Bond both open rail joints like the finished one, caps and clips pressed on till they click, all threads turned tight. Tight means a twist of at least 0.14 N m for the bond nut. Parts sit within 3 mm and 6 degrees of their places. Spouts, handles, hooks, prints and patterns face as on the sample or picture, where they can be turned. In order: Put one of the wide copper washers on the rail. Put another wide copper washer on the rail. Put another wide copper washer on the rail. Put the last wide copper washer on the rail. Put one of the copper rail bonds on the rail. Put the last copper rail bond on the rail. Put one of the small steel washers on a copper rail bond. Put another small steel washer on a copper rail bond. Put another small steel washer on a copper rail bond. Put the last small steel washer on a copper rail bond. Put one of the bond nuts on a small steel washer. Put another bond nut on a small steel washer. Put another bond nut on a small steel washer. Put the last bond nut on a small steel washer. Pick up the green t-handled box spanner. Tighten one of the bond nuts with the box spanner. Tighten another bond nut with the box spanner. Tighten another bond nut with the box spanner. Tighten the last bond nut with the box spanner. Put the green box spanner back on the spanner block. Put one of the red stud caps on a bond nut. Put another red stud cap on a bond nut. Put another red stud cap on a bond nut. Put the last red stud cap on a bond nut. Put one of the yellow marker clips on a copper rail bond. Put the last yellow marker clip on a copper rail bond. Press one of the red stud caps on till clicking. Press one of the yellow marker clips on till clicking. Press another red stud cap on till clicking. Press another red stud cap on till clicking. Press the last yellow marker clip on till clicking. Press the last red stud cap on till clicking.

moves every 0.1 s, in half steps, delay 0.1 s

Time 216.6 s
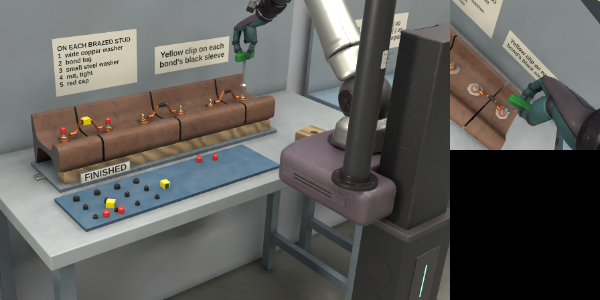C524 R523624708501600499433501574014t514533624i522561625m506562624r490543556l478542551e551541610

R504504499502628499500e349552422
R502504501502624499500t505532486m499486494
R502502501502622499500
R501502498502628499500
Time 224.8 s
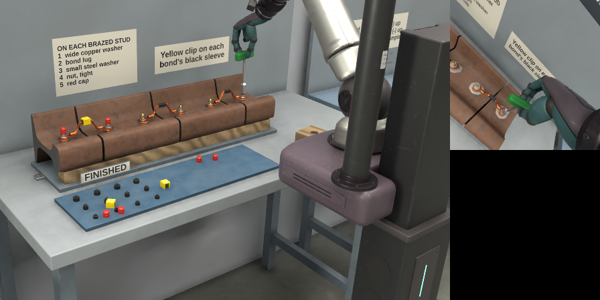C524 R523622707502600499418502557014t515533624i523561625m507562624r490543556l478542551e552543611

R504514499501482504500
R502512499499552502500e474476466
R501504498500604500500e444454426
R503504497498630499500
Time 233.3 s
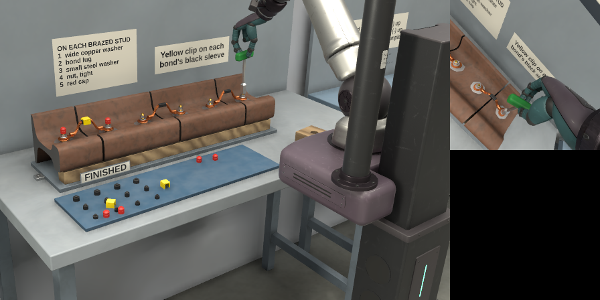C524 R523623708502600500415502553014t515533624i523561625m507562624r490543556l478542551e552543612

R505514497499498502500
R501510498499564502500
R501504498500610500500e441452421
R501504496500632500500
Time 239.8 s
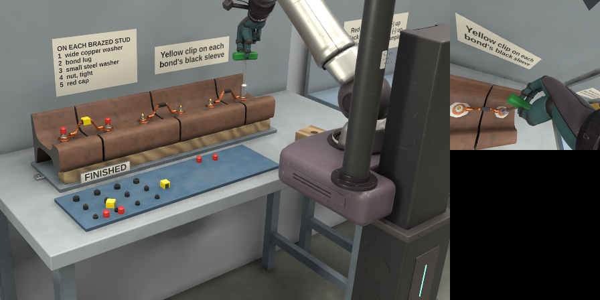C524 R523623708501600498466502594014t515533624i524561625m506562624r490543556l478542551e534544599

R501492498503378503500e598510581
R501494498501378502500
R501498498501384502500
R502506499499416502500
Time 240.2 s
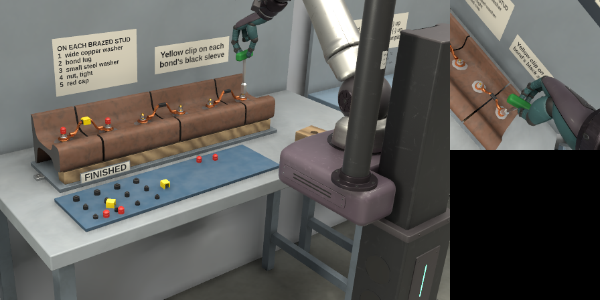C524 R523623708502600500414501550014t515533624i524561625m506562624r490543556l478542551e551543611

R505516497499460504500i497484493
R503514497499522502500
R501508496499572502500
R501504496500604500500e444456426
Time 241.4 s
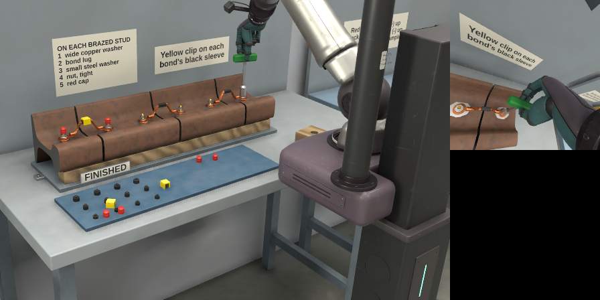C524 R523625708500600500472500596014t512533624i523560625m507563625r490543556l478542551e536543599

R502498499
Rt509529488i498485494
Rt508528489m499486494
R504498499500502500500
Rt508527490i498486495m499487494
Ri498487495
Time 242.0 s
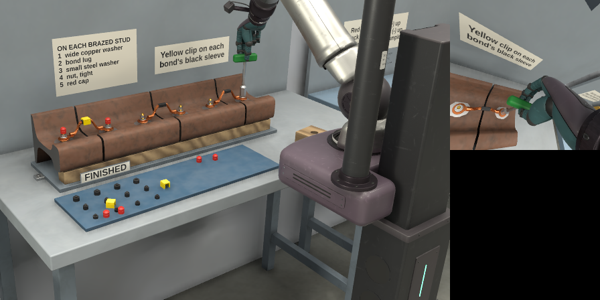C524 R523625708500600500472500596014t513532624i523560625m507563625r490543556l478542551e536543599

Rt509526490
hold
hold
R502500499500540500500t508525490i498488495m498488494e441534479
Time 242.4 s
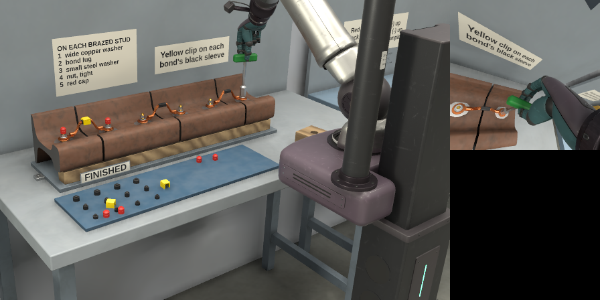C524 R523625708500600500472500596014t513532624i523560625m507563625r490543556l478542551e536543599

R504500499500578500500t509525490
R501498498501608498500
R501498498502612499500t509528489i498486495m499486494e375628471
R501496498502584499500t511530487i498485494m499484493
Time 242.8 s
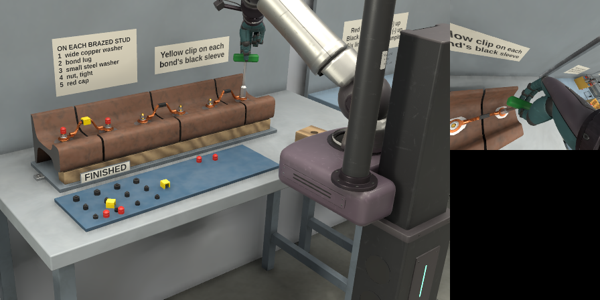C524 R524625708500600499513501599014t512532624i523560624m506564625r490543556l478542551e523551595

R502496499502548499500t513531486m499483492
Ri498487495
Rt515530487i497488495
Rt516529487
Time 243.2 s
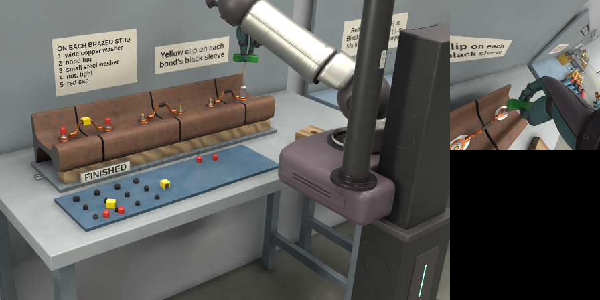C524 R523625708500600500540500592014t510533624i524558624m508564625r490543556l478542551e513564593

Rt516528488i497489495m497483492
R502498499500508500500t516527489i498490496m497484493
R504498499500516500500t517527489m498484493
R504498499500524500500t517528488
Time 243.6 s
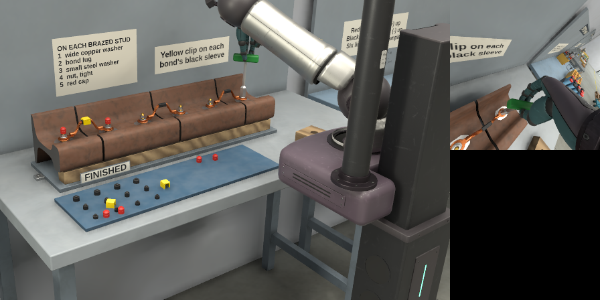C524 R523625708500600500541500591014t510532624i523558624m506564625r490543556l478542551e513564593

R504498499500528500500
R504498499500526500500
Rt518529488m498483492
R502498499500510500500
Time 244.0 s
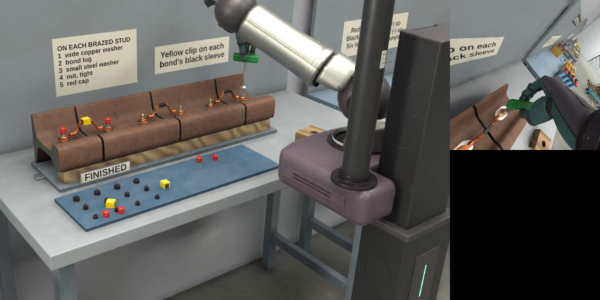C524 R523625708500600500553500585014t510532624i523558624m507564625r490543556l478542551e511568594

R502498499
hold
hold
R504498499500488500500t510515495i499495498m499491496
R504498499500476500500t500501500i500499500m500499500
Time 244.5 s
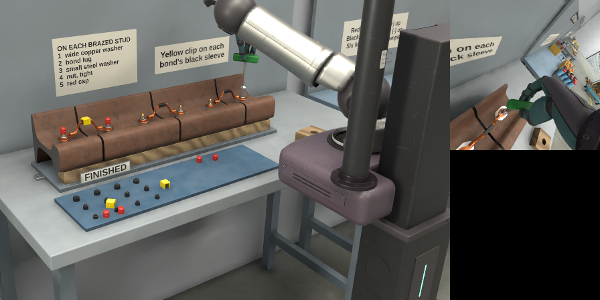C524 R523625708500600500554500584014t510532624i523558624m507564625r490543556l478542551e511569594

R502498499500466500500t500498500i500502500m500502500
R502500499500464500500t500496500i500504500m500504500
R501500498500464500500t502494500i500507500m500506500r500499502l500499501
R503500497500462500500t504494500i500507501m499504500r500499504l501498505
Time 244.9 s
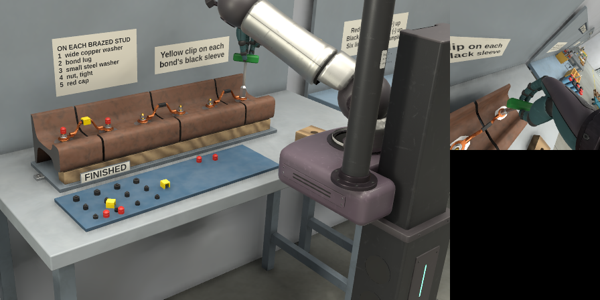C524 R524625708500600500540500592020t510529624i523561624m507566625r490543556l478542551e513563593

R503500497500462500500t504497500i501505501m499500500l500499504
R503500497500464500500t503500500r500499506l501498504e529462502
R501500498502474501500r500499505l500499504
Rr500499505l501499504
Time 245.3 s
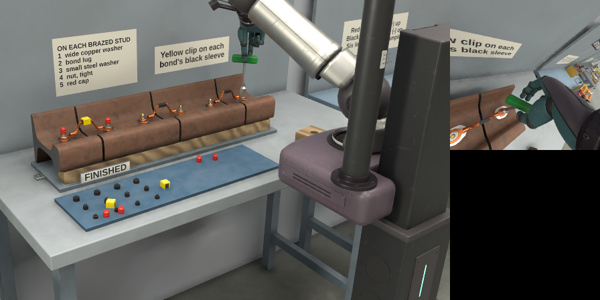C524 R524625708501600500519500598029t514524624i524568625m506569625r490541561l478540555e518556593

Rr500500502
R502498499t501500500r500500501
Rr500500501l500500501
hold
Rt500509500i500495500m500495500
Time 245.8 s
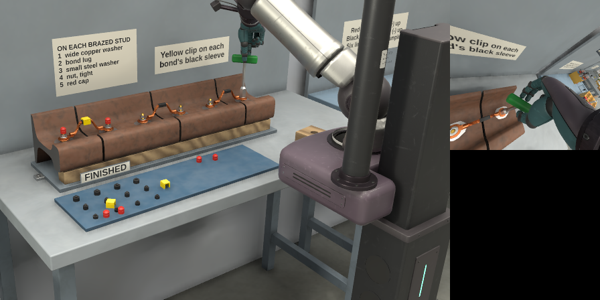C524 R523625708501600501513499599028t515525624i524568625m506568625r490541566l479539559e519554593

hold
Rt500504500i500495500m500495500
Rt500498500i500495500m500495500
Rt501507498i499496499m500497499r500500499
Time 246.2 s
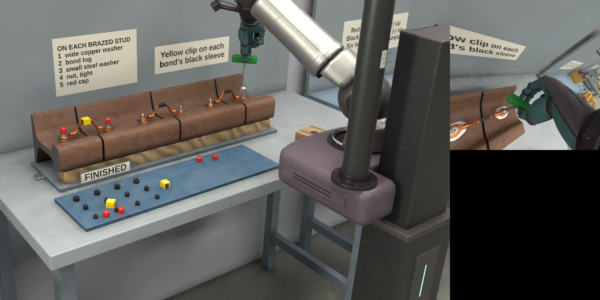C524 R523625708501600501513499599018t515530624i524563626m506564625r490541566l479539560e519554593

Rt502522493i498492497m500493497r500500497l500501498
Rt504535485i498487494m499488493l501500497
Rt504535484i498484494m499485493r500500497l501501497
Ri497482493m499483492r500500497l501501497
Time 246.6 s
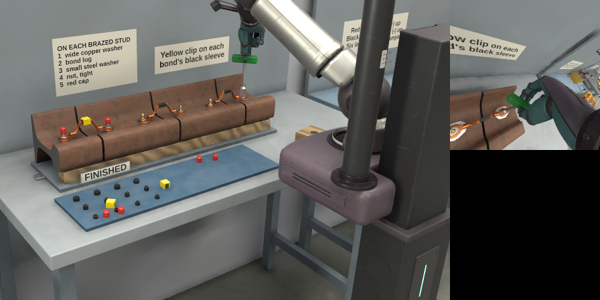C524 R523625708501600501513499599014t515534624i524563625m506563625r490541564l479539557e519554593

Ri497482493
Rr500500497l500500498
Rl500500498
Rt504532485m499484492r500500497l500500498
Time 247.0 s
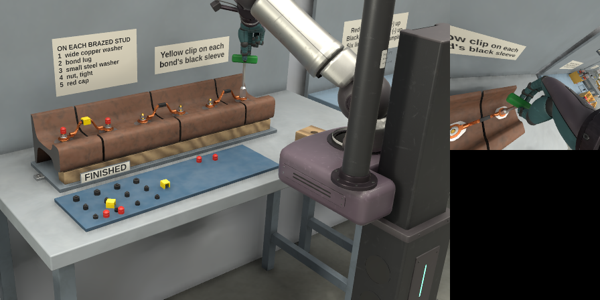C524 R523625708501600501513499599014t515534624i524562625m507563625r490541560l479540554e519554593

Rt504531486i497483494m499484493l500501498
R502496499t504530487i498484494m499485493r499501498l500501498
R502486499t504529487r499501498
R502472499500498500500t503529487l500501499
R502460499500488500500t503528488i497485495m498486494r500501499
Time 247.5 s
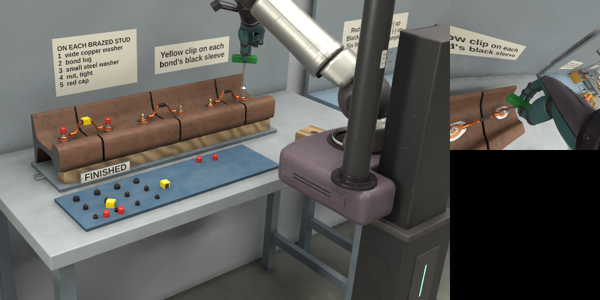C524 R523625708501600501513499599014t515534624i524562625m507563625r490541557l479541552e519554593

R501458498500476500500
R497460495498466501500
R490464491498458501500t503527489i497486495r500501499
R485468486499454502500t503526489
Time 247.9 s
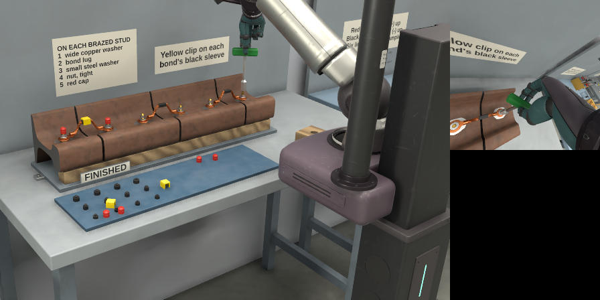C524 R523619707501600500503500600014t515534624i524562625m506563625r490542556l478542551e524549593

R480474482500452500500i498486495m499487494
R477480479500452500500
R475484478500454500500e541472503
R474488476500454500500e538478504
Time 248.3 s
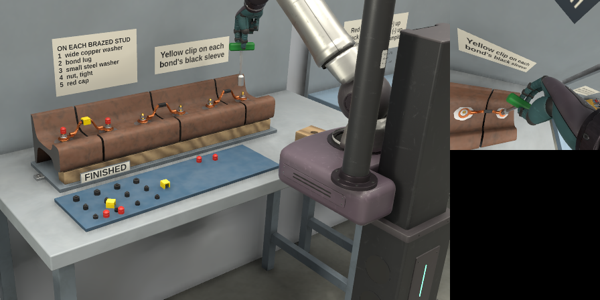C524 R520615705501600500476500597014t515534624i524563625m506563625r490543556l478542551e533541593

R474490476502454501500e536480506
R472492475499452502500e537484510
R472492475499452502500
R472494475499452502500
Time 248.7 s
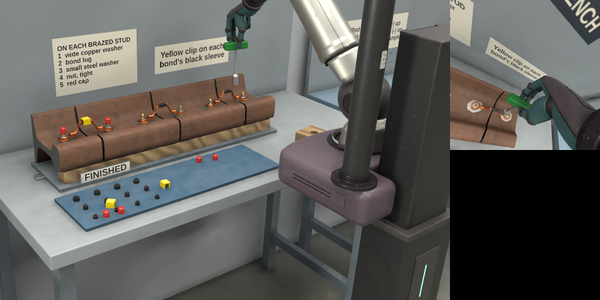C524 R515613701501600500451500587014t515534624i524562625m506563625r490543556l478542551e539537594

R472496475500454500500
R472498475500454500500
R472500475500454500500
R473502478499452502500
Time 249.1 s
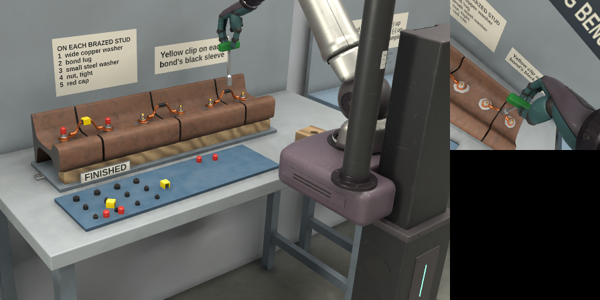C524 R510613697501600500429500571014t515534624i524562625m506563625r490543556l478542551e544536596

R474502476499452502500
R474502476499454502500
R474504476500454500500
R472504475500454500500
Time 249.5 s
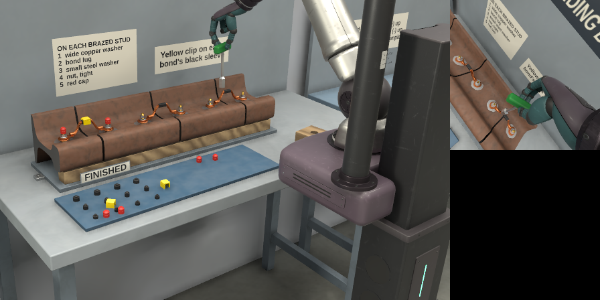C524 R505614693500600500413500549014t515534624i524562625m506563625r490543556l478542551e547536600

R473506478500454500500
R473510478500452500500e494524529
R477514479500454500500
R482520483499462502500
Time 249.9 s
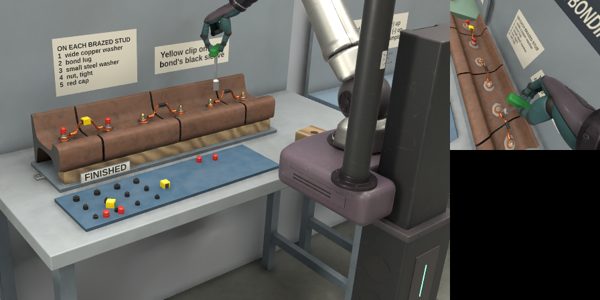C524 R500615690501600501403501524014t515534624i524562625m506563625r490543556l478542551e548539604

R487524486499472502500
R496518493
hold
hold
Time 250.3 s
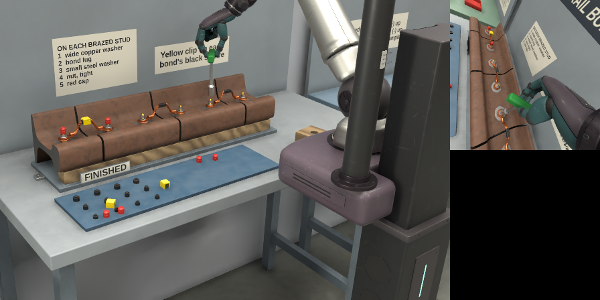C524 R497619688500600500400500505014t515534624i524562625m506563625r490543556l478542551e547542608

hold
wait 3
R501504498
R500512500498500499500
R500518500
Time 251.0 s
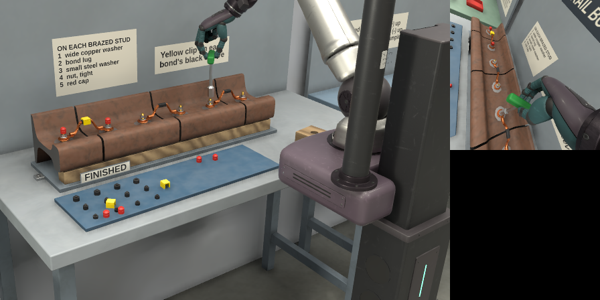C524 R497619688500600500400500505014t515534624i524562625m506563625r490543556l478542551e547542608

R502518501
R502516499
R502514499500508500500
R500510500502546501500t502526489i498485494
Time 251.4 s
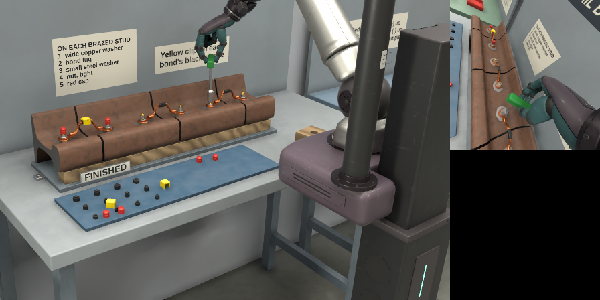C524 R497623688500600499400500505014t515534624i524562625m506563625r490543556l478542551e547544609

R500508500501590498500
R502508501501624498500e453458402
R504508499501636498500t504530487i497484494m500485493e427476390
R504508501501634498500t505532486m500484493e402504389
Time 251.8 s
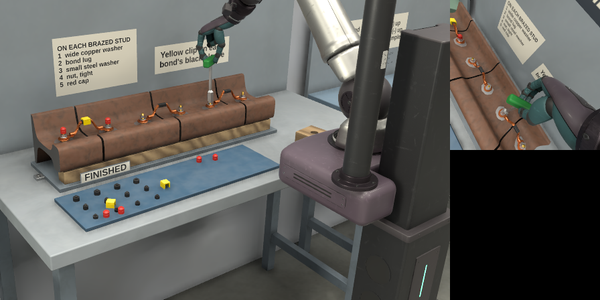C524 R497623688501600499414501551014t513533624i524561625m506563625r490543556l478542551e544539601

R506508502502630501500i497484494e378538393
R504508501502626499500e360574398
R504506501502624499500e353610409
R502506499502624499500
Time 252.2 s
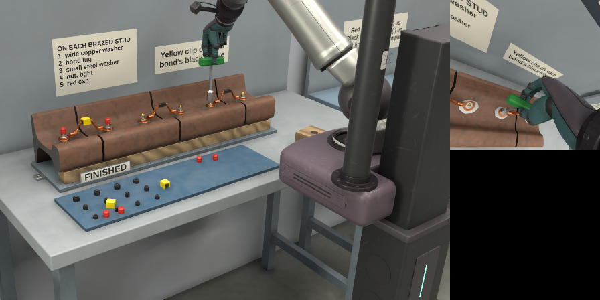C524 R497623689500600498471502596014t513533624i523561625m507563625r490543556l478542551e526542583

R502506499502630499500
R502504499503628497500
R504496499503594497500
R504488499503542497500
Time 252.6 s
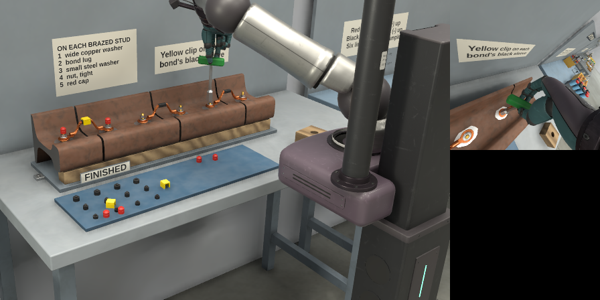C524 R497623689499600499541501591014t513533624i523561625m507563625r490543556l478542551e506564575

R504486499500468500500t506531486e510472488
R504488499500412500500
R503494497500380500500t506530487i498485494m498485493
R503498497500372500500t505529487
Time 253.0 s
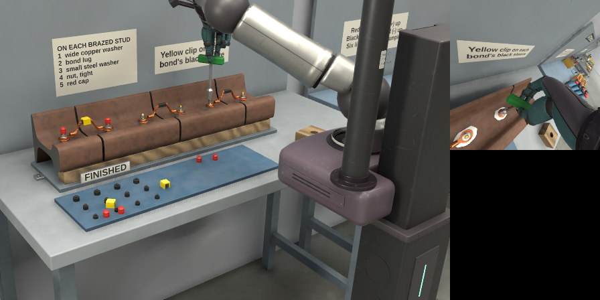C524 R497622689500600499524501597014t514533624i524562625m507563625r490543556l478542551e506564575

R503498497502374501500
R501496498501376502500e647394585
R499492498501374502500
R499490498501368502500
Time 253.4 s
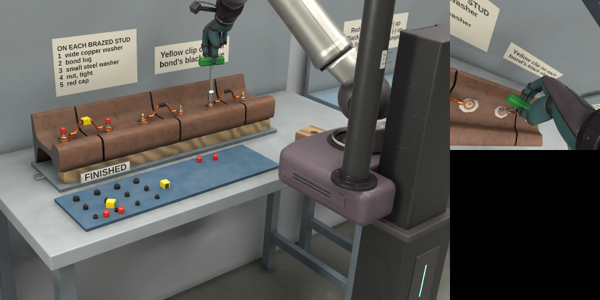C524 R497623688501600498455502589014t515533624i524562625m505562625r490543556l478542551e526541583

R499488498501364504500e596498610
R501490498501358504500e568530615
R502496499500372506500e543548606
R504508499500414506500
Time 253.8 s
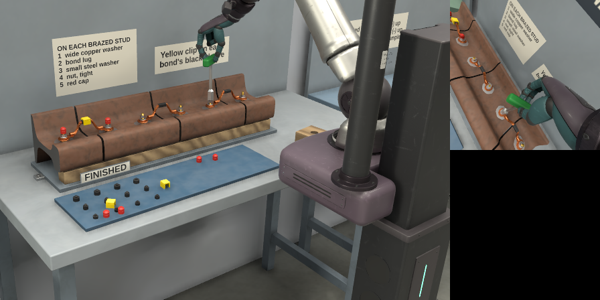C524 R497622688502600500405502532014t515533624i524562625m505562625r490543556l478542551e543539600

R504514499499474504500
R502510499499546502500
R502508499500598500500
R502508499500628500500t504530487i497484494e448464398
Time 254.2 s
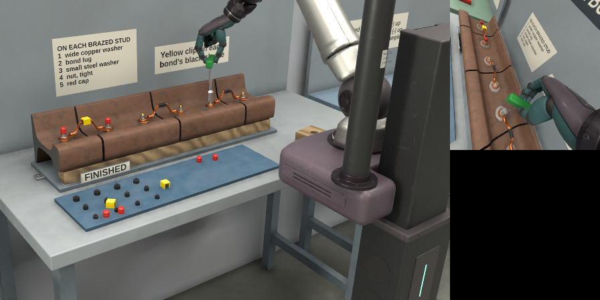C524 R497623688500600500402500522014t515533624i524562625m505562625r490543556l478542551e546542607

R504508499500638500500
R506508502500634500500t504531486m500485493
R506508502501630498500
R506508502501624498500e353588401
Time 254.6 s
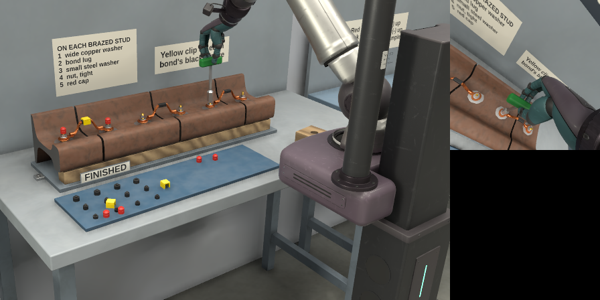C524 R497623688500600499444501583014t515533624i523562625m506562625r490543556l478542551e535538590

R502506499502624499500
R502506499502626499500
R501504498502634499500
R502504499503620497500
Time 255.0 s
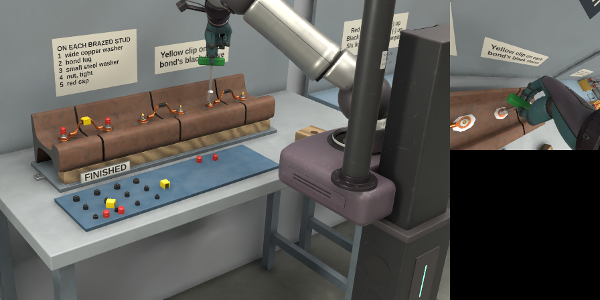C524 R497623689500600499511501599014t515533624i523562625m506562625r490543556l478542551e513553576

R502506499503582497500
hold
R505504497
hold
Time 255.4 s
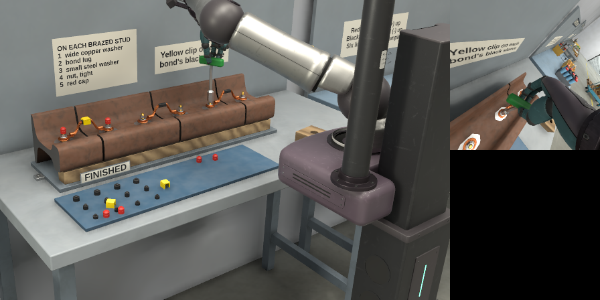C524 R497623689500600500553500585014t515533624i523562625m506562625r490543556l478542551e503570577

R502506499500502500500
hold
R502504499
R502496499
R502488499500496500500
R502486501500458500500e513464485
